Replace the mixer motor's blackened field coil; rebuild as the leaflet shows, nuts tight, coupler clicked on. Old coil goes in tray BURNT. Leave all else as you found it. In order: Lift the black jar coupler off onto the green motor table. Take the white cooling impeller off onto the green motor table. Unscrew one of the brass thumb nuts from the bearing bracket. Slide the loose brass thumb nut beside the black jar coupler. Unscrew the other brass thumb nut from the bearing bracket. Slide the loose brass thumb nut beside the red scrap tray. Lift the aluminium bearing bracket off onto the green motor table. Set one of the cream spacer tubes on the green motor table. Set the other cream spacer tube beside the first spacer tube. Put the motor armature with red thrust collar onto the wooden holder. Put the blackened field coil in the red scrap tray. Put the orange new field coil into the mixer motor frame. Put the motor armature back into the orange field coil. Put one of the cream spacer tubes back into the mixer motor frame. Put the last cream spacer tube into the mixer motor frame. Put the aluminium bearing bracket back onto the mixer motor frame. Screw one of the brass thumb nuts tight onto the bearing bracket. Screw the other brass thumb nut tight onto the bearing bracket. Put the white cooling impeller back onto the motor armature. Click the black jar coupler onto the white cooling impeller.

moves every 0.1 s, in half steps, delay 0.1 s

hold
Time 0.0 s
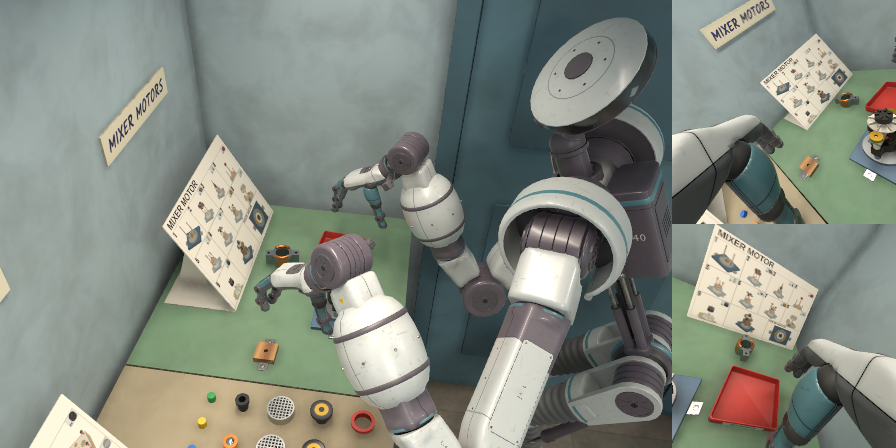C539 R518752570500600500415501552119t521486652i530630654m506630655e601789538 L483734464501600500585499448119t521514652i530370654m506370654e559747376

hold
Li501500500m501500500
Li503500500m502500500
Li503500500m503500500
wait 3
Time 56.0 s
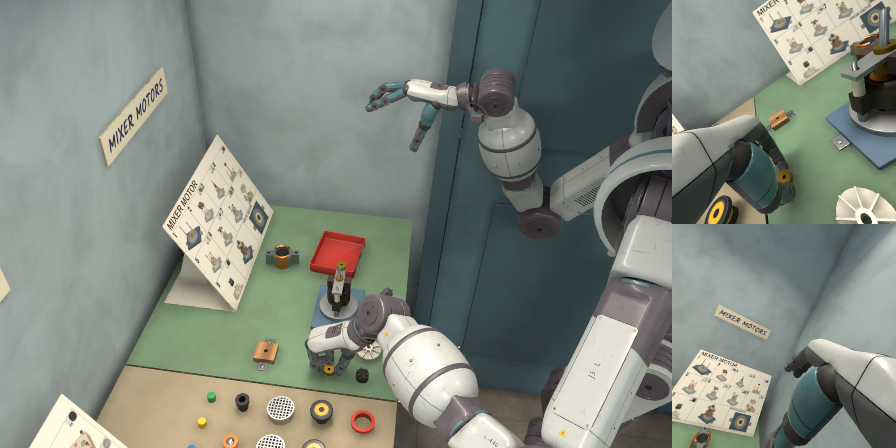C539 R537684572443582510425444536119t521486652i530630654m506630654e643753576 L501785468501600500599499485010t521464653i524422655m509445579e582718362

Li500499500
Lt500501500i500499500
L500498500t500503500i500497500
L500486500t500506500i499493500m500501503
L499468502i499493500m500501508
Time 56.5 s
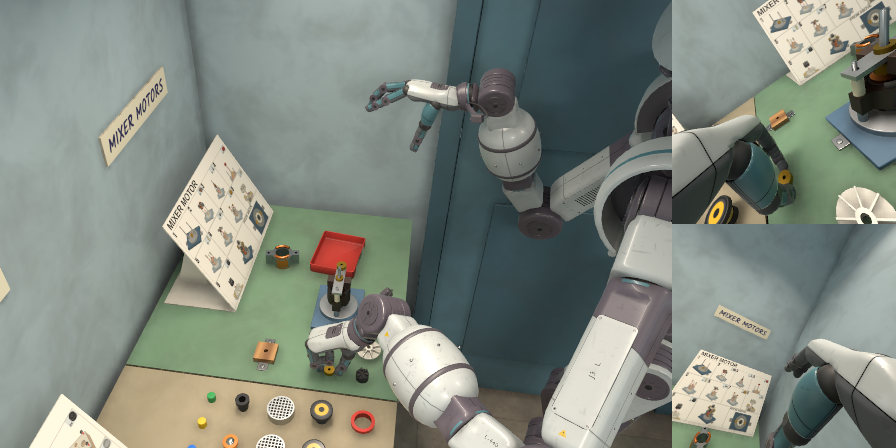C539 R537684572443582510425444536119t521486652i530630654m506630654e643753576 L501784468501600500599499485014t521466653i524420655m509445579e582718362

L501442511t500502500m500501511
L503426524
L505422547m500500503
L508430567m500500503e462520545
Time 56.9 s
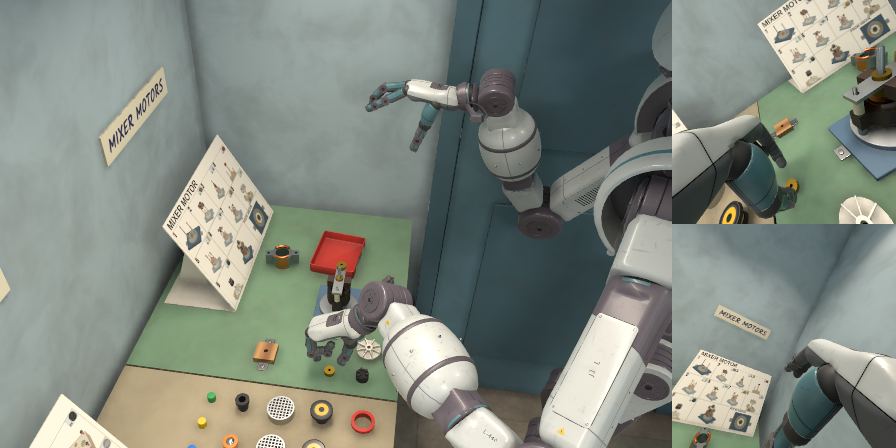C539 R537684571443581510426443535119t521486652i530630654m506630654e643753576 L501772471500600500599500485019t521470653i523414655m509446590e578716364

L509438582i500501500
L508444588500500500500
L510454593m500499501
L512460595m500499501
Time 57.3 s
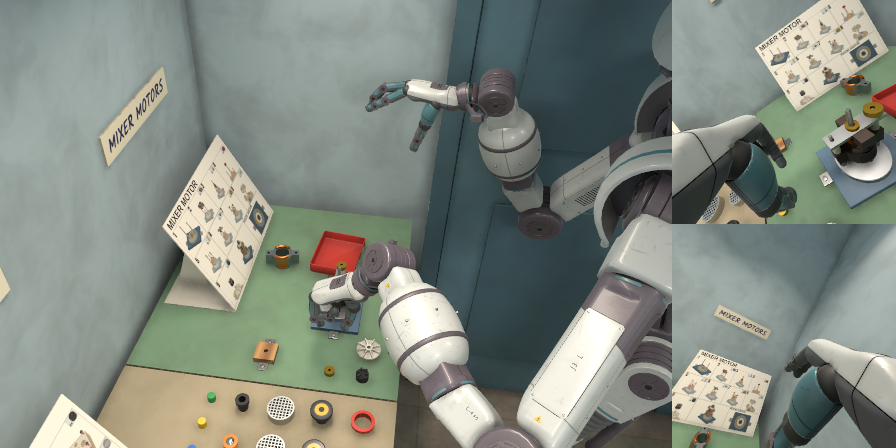C539 R537684572443582510425444536119t521486652i530630654m506630654e643753576 L503760488500600500599500485019t521470653i523414655m509446592e570724379

L513466598
L511470599
L511476599
L513480600e468526601
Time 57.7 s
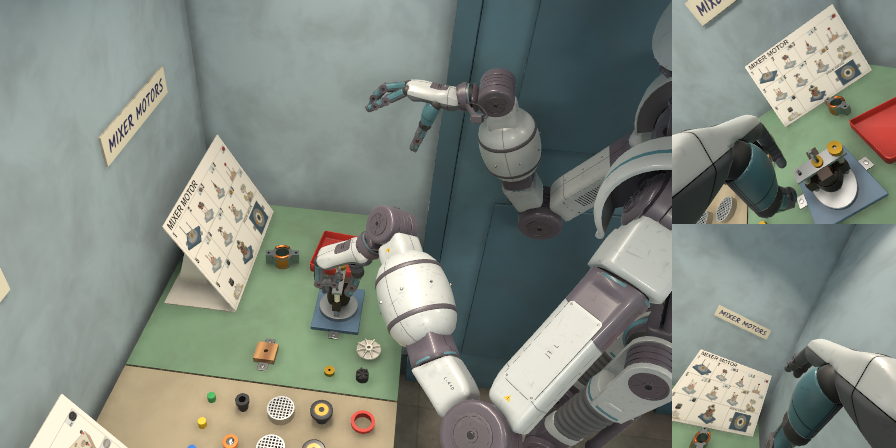C539 R537684572443582510425444536119t521486652i530630654m506630654e643753576 L505753508500600500599500485019t521470653i523414655m509446593e563733400

L511490597e474520597
L510500586e482518584
L508524552
L503540520
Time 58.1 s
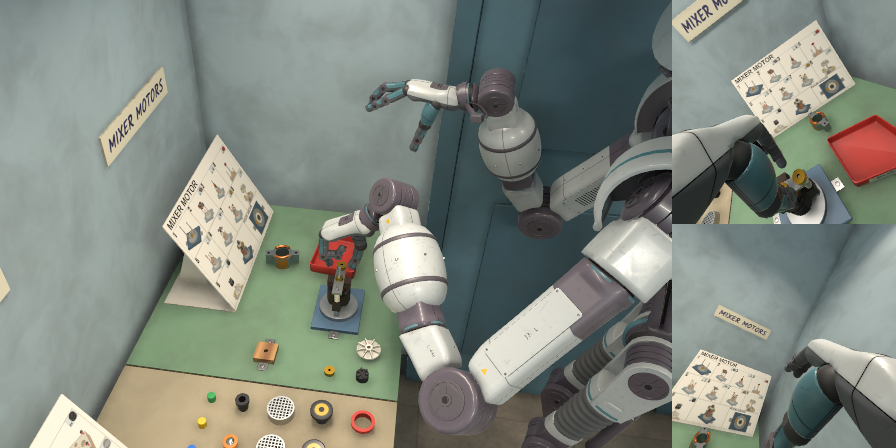C539 R537684572443582510425444536119t521486652i530630654m506630654e643753576 L507752526500600500599500485019t521470653i523414655m509446593e559736416

L500530500
L499512496
hold
hold
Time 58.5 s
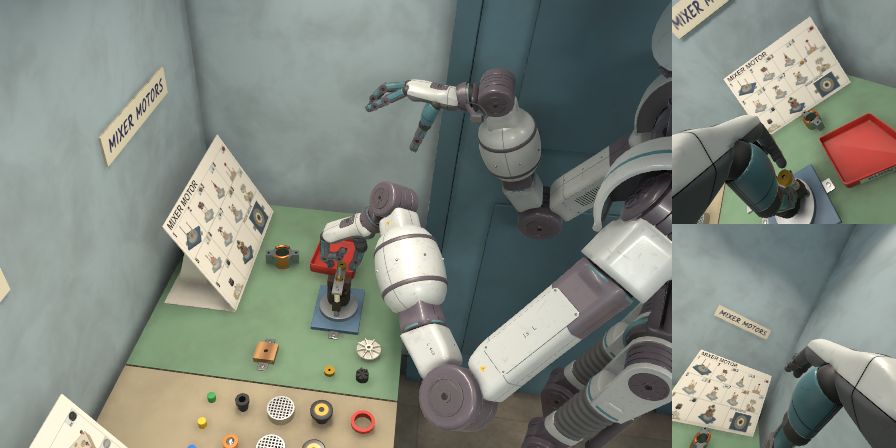C539 R537684571443581510426443535119t521486652i530630654m506630654e643753576 L507757527500600500599500485019t521470653i523414655m509446593e560738416

hold
hold
hold
Lt500498500i500501500
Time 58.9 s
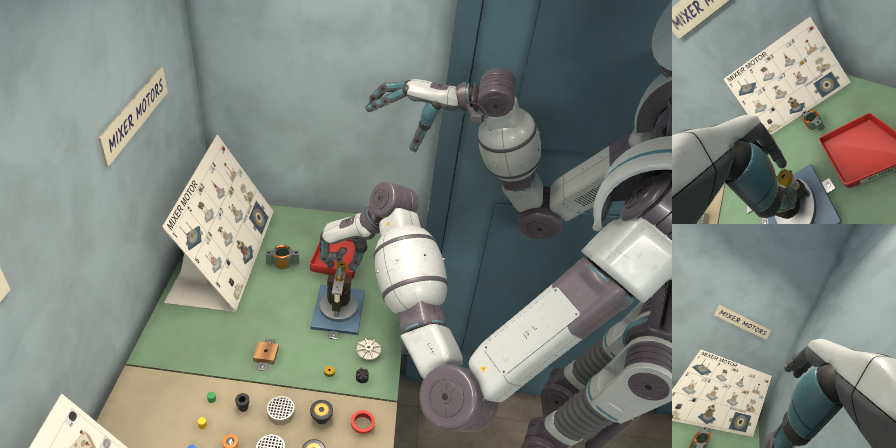C539 R537684572443582510425444536119t521486652i530630654m506630654e643753576 L507757527500600500599500485019t521470653i523414655m509446593e560738416

L501502502t500499500
L514504515t500495499i500504499m500500499
L525504520t500499500i500501500m500500501
L517502490m500500501
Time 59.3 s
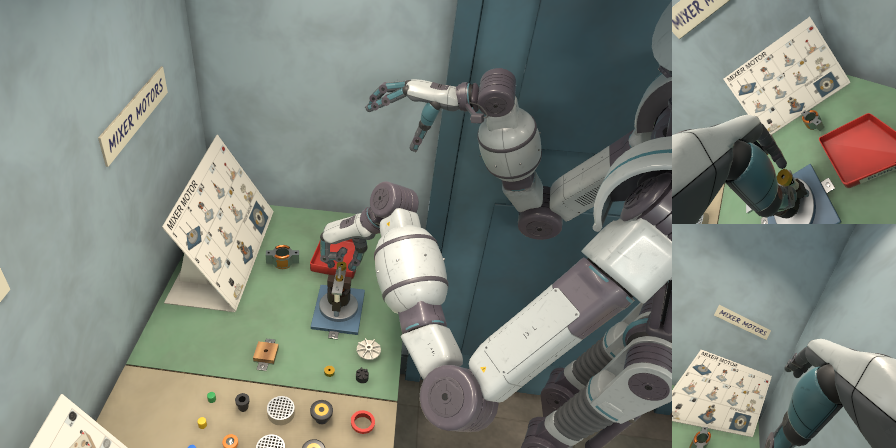C539 R537684571443582510425444536119t521486652i530630654m506630654e643753576 L509757529500600500599500485015t521467653i523417654m509446592e561739418

L496500455t500496499i500504499m500500499
L471500456m500500496
L456502485t501495499i501509498
L468498530t501496499i501506499m500500496e482494532
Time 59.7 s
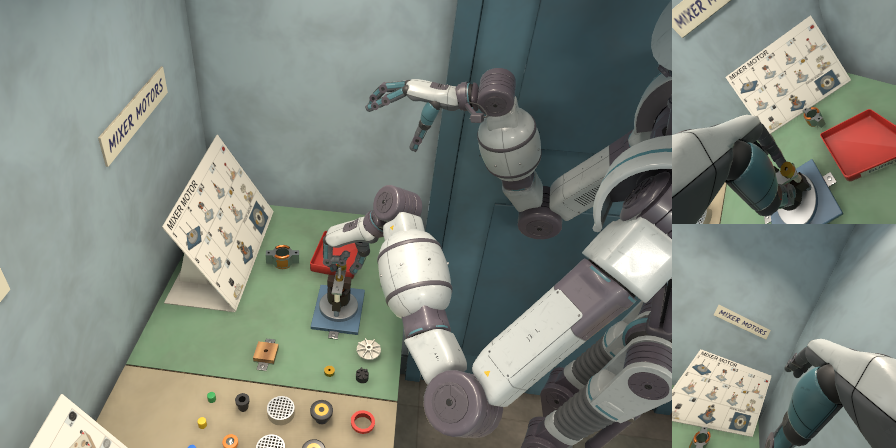C539 R537684571443582510425444535119t521486652i530630654m506630654e643753576 L507757523500600500599500485011t521463652i523419654m509446590e561737413

L498500558m500500496e485504552
L530502548t504492499i500503500m500500496
L543502517t508487499i500503500m500500496
L527500471t503490498i500504499m500500496
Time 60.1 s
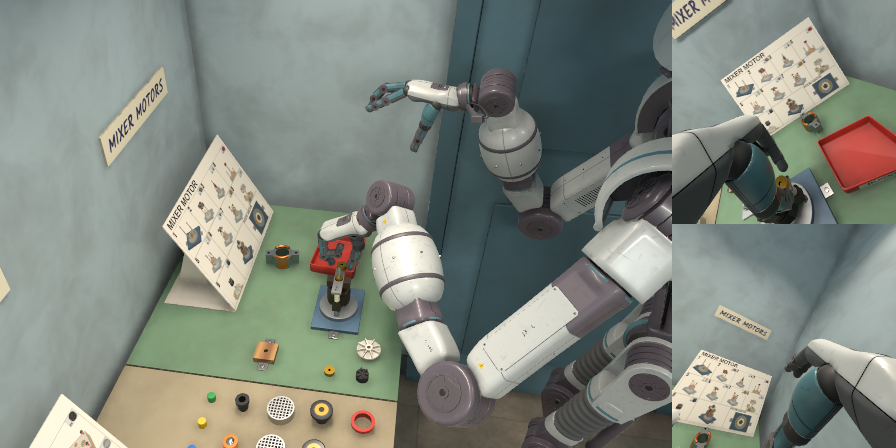C539 R537684572443582510425444536119t521486652i530630654m506630654e643753576 L508757531500600500599500485008t520462652i524424653m509445585e560739419

L503498440t500506502i499493502m500500508
L471500448i498492502
L450502465t500508502i496493501
L455502497i494493501
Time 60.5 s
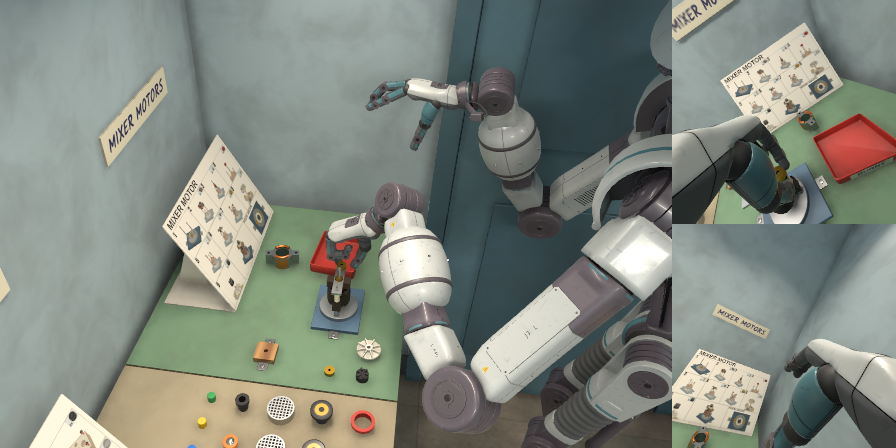C539 R538684574443582510426444536119t521486652i530630654m506630654e643753576 L509757528500600501598500482011t521465653i527421655m509446592e561737413

L489502536i497497500e485502550
L527502543i499501500
L544500519t503494499i500502500
L532500476t502495499
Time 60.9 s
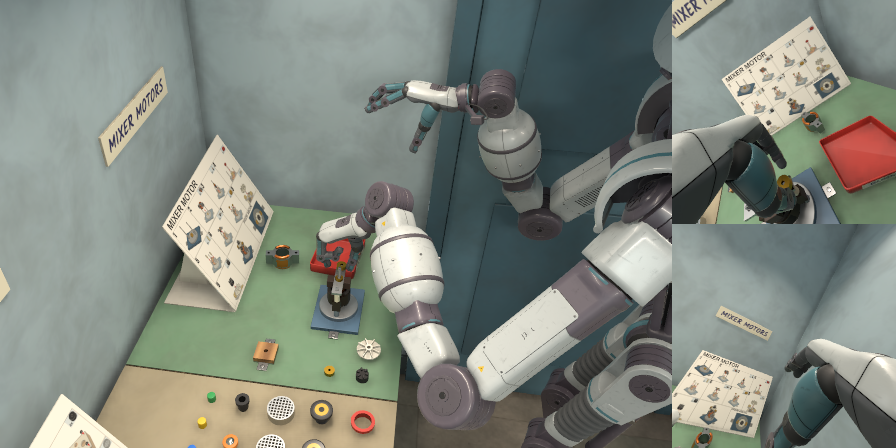C539 R536684571443582510425444535119t521486652i530630654m506630654e643753575 L508757530500600500599500485017t521468654i523416655m509445593e561739418

L504498443t500499500
L469500449
L455502483i500506498
L468498532
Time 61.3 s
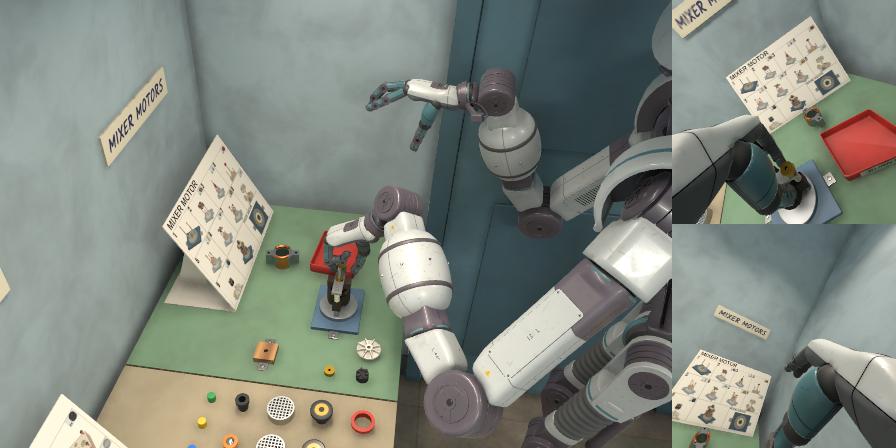C539 R537684571443582510425444535119t521486652i530630654m506630654e643753576 L507757523500600500599500485015t521466653i523416655m509445593e561737412

L497500562i500501500
L532502549500500500500e498510537
L544500515t508494499
L530500467t503496499
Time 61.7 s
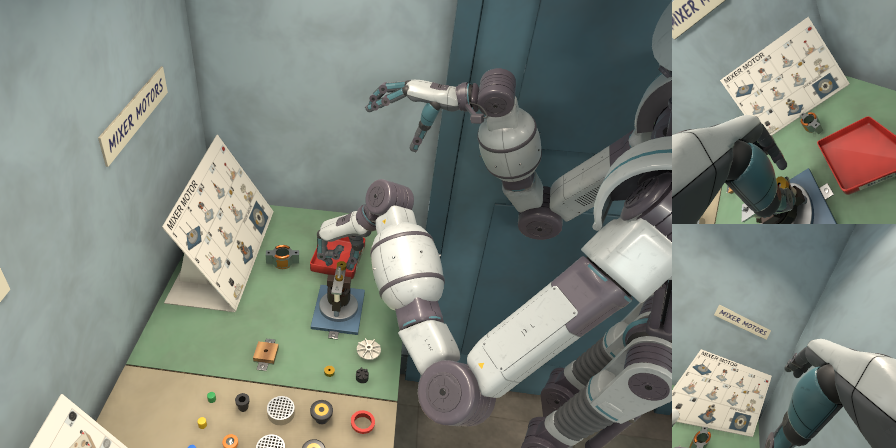C539 R537684572443582510426444536119t521486652i530630654m506630654e643753576 L508757531500600500599500485016t520468654i523418655m509445593e560739419

L503500440t501499500
L470500452t499500500
L456504485
L468500532i500502499
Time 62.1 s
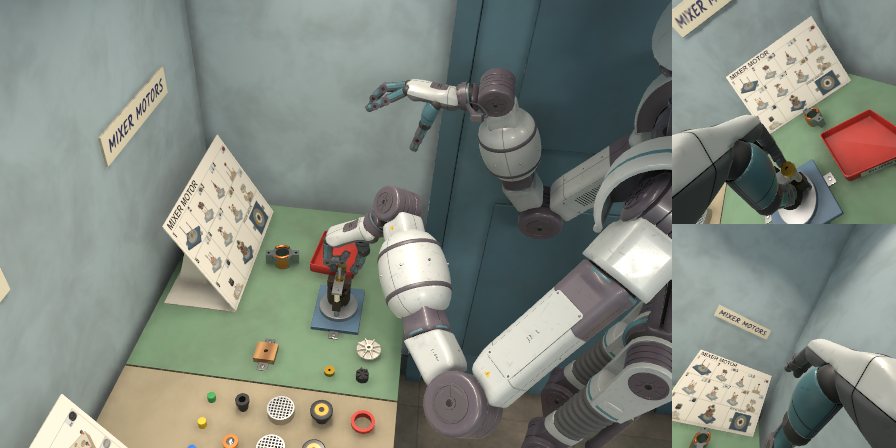C539 R537684571443582510425444535119t521486652i530630654m506630654e643753576 L507757523500600500599500485015t522466653i523417655m509445593e561737412

L497500560
L530500548t503498500e497510539
L544498515t507494500e507508504
L530500467e513498464
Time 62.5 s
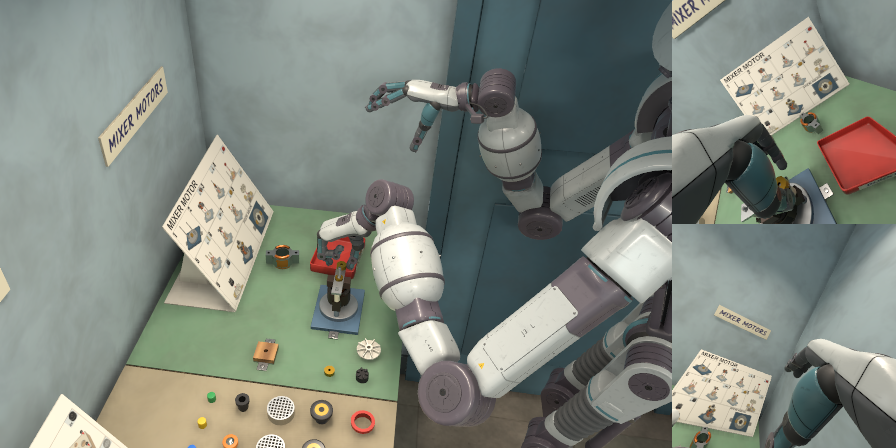C539 R537684572443582510425444536119t521486652i530630654m506630654e643753576 L508757531500600500599500485016t520468653i523418654m509445593e560738419

L505502441t501499500e511492441
L470500452t499500500
L456504485
L468496532
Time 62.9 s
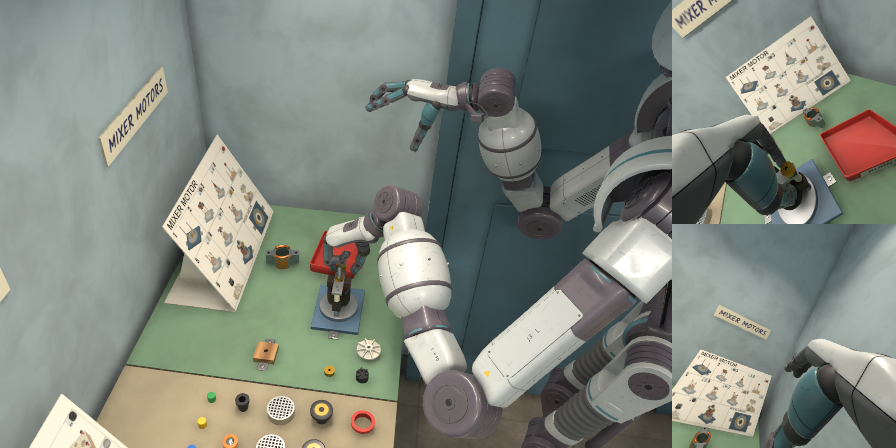C539 R537684571443582510425444535119t521486652i530630654m506630654e643753576 L507757523500600500599500485015t522466653i523417655m509445593e561737412

L497500560
L530502548t503498500
L544500513t507493499
L532500468
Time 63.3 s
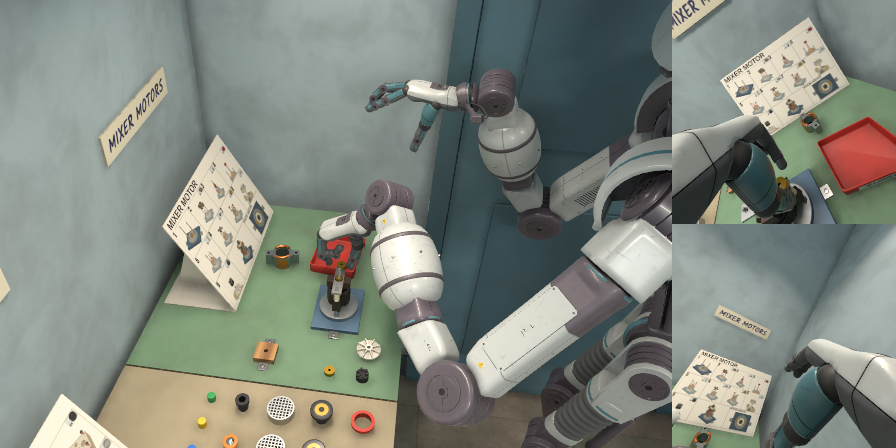C539 R537684572443582510426444536119t521486652i530630654m506630654e643753576 L508757531500600500599500485016t520468654i523417654m509445593e560739419

L505500441t501499500e509486440
L470500452t499501500
L456502485
L468500532
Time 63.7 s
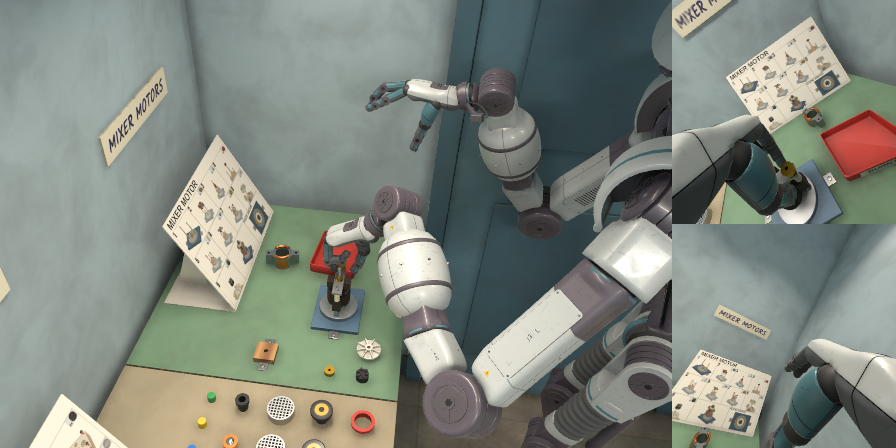C539 R537684571443581510425443535119t521486652i530630654m506630654e643753576 L507757523500600500599500485015t522466653i523417655m509445593e561736412

L497500560
L530500546
L544500513t506493500
L530500467
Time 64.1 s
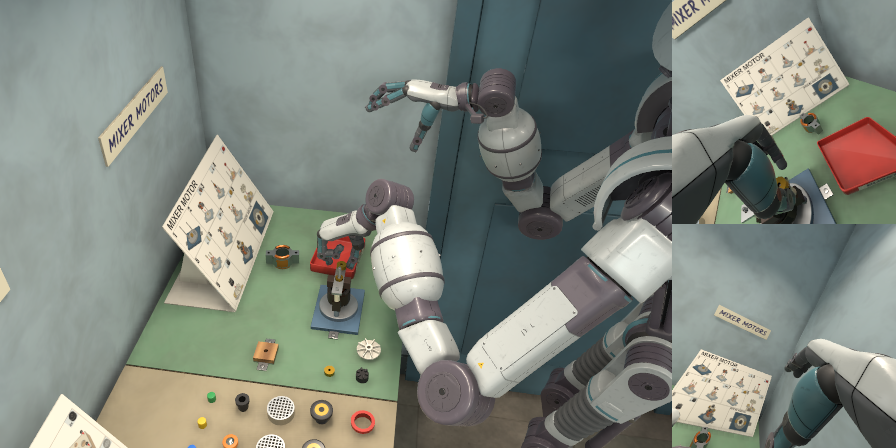C539 R537684572443582510425444536119t521486652i530630654m506630654e643753576 L508757531500600500599500485016t520468653i523417654m509445593e561739419

L503500440t501499500
L470500452e496482457
L456502485
L468498532
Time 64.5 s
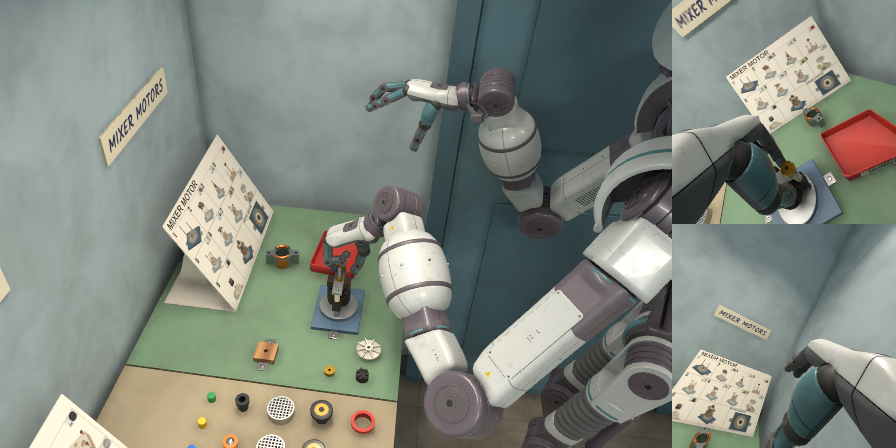C539 R537684571443582510425444535119t521486652i530630654m506630654e643753576 L507757523500600500599500485015t522466653i523417655m509445593e561737412

L497500562
L530500548
L544500513t506493499
L530500467t502497500
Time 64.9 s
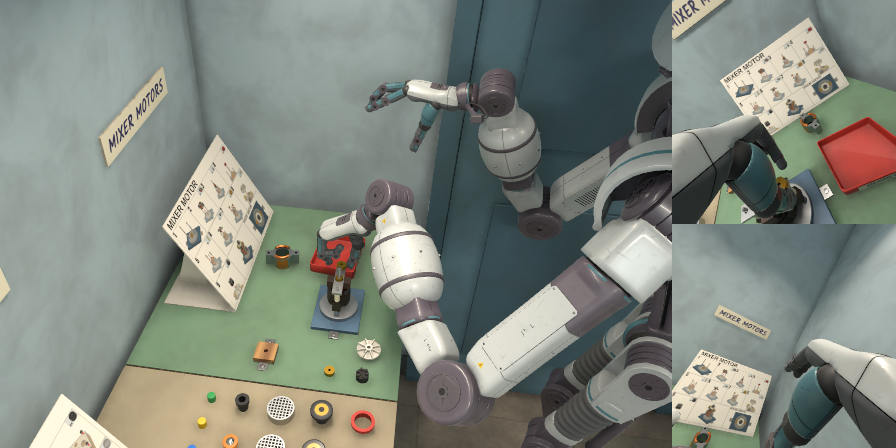C539 R537684572443582510426444536119t521486652i530630654m506630654e643753576 L508757531500600500599500485016t521468653i523417654m509445593e561739419

L503500440t500499500e509486440
L470500452t499500500
L456502485
L470500533i500502500
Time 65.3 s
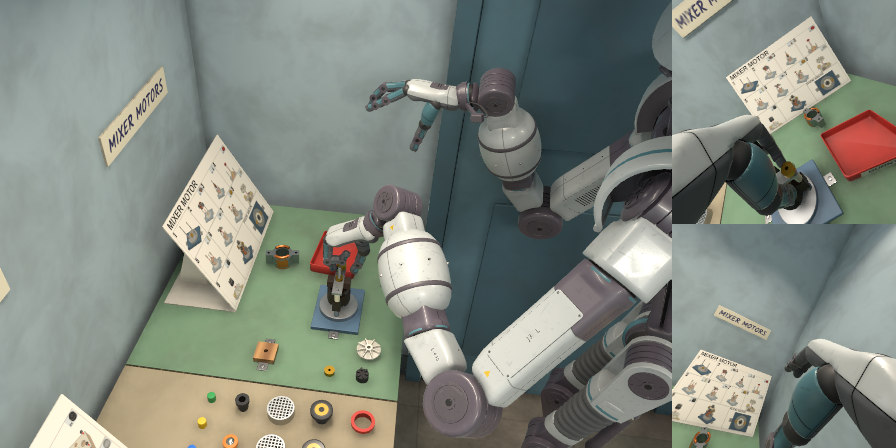C539 R537684571443581510425443535119t521486652i530630654m506630654e643753576 L507757523500600500599500485015t522466653i523417655m509445593e561736412

L497498562
L530500548
L542500512t507494500
L531502465t503497500
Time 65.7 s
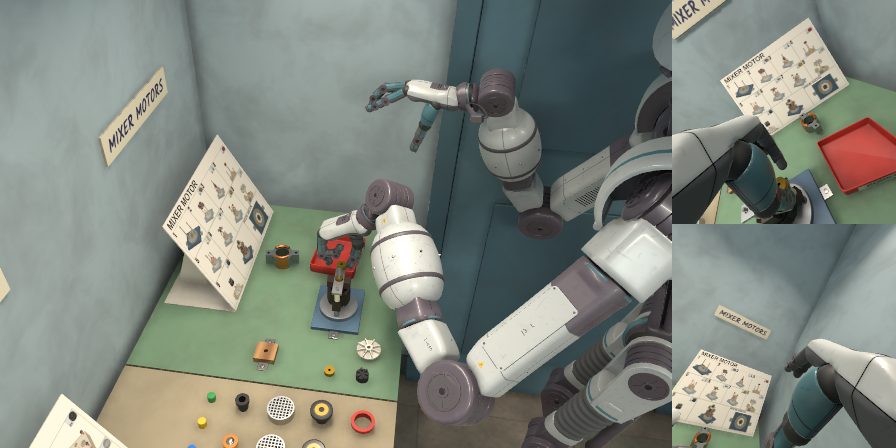C539 R537684572443582510426444536119t521486652i530630654m506630654e643752576 L508757531500600500599500485016t520468653i523418655m509445593e561739419

L503498440t501499500e507488440
L470500452t499500500
L456502487
L468498532
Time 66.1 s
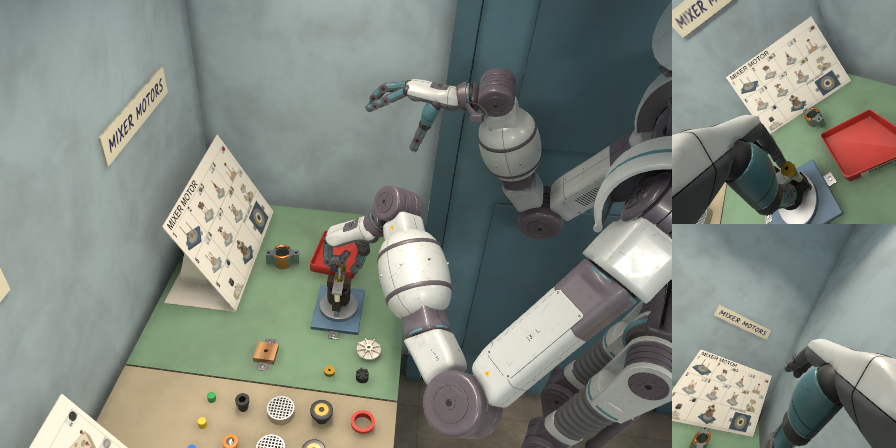C539 R537684571443582510425444535119t521486652i530630654m506630654e643753576 L507757523500600500599500485015t522466653i523417655m509445593e561737412

L495498559
L515498534t503498500
L518496495t507493499
L511498476t504494499
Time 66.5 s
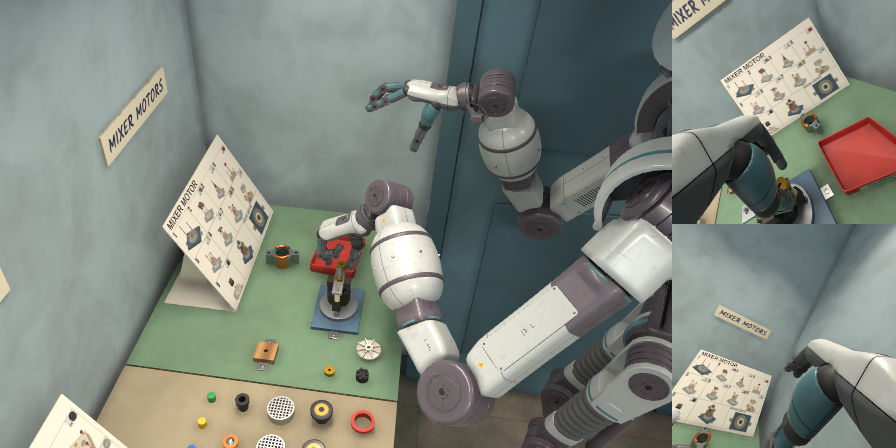C539 R537684572443582510426444536119t521486652i530630654m506630654e643753576 L506756530500600500599500485017t520469654i523417655m509445593e560738417

L506500485
Lt500499500
Lt499501500
hold
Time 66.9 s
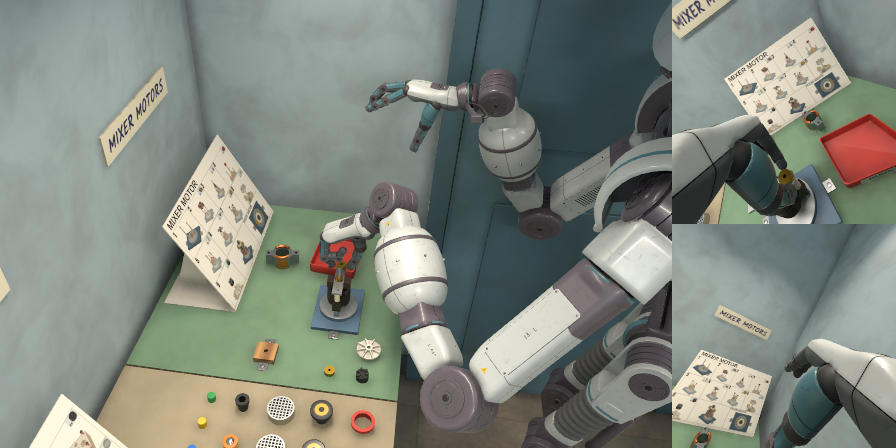C539 R537684571443582510425444535119t521486652i530630654m506630654e643753576 L507756527500600500599500485013t523465653i523417655m509445593e561738416

hold
L515502513
L526504518
L519504491e504498485
